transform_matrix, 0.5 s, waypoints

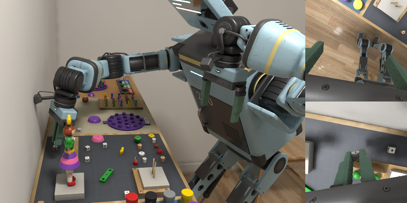R 666 -108 78, 21 2 -98, 10 -99 0, 13. L 321 244 281, 0 0 -100, 0 -100 0, 110. Base. Camera 876 809 576, -49 -80 -35, -86 50 8
right matrix: 0.971 0.103 0.214 0.666 0.100 -0.995 0.023 -0.108 0.215 -0.001 -0.977 0.078; gripper: 0.013
left matrix: 1.000 0.001 0.000 0.321 0.001 -1.000 -0.002 0.244 0.000 0.002 -1.000 0.281; gripper: 0.110
base: 0.000 0.000 0.000

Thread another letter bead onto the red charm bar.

right matrix: 0.977 0.043 0.207 0.612 0.042 -0.999 0.008 -0.169 0.207 0.001 -0.978 0.166; gripper: 0.007
left matrix: 1.000 0.001 0.000 0.321 0.001 -1.000 -0.001 0.244 0.000 0.001 -1.000 0.280
